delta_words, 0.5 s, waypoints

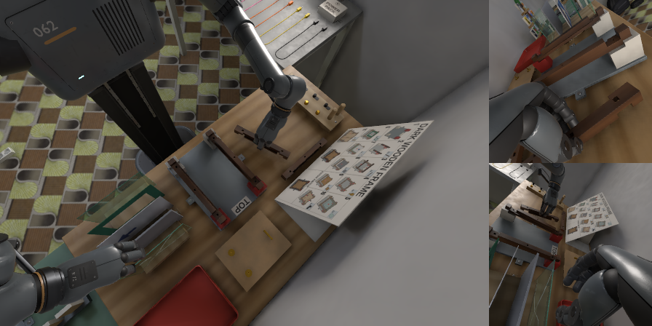R -246 560 -23, 1 100 1, 92 -1 38, 31, tips 17 23 123, 26 70 125, 6 70 124, -13 40 67. L 95 771 367, 0 100 0, 51 0 86, 12, tips 17 -30 123, 25 -59 124, 6 -59 124, -13 -40 61. Base. Camera 805, 4 94 34, 100 -4 0

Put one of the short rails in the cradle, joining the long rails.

R right 0 close 1t500501500i500501500m500500500r500500500 L left 11 up 85 near 25 tipnear 1 cw 12 close 12t503476491i499513495m500512494r500500497 B500500500
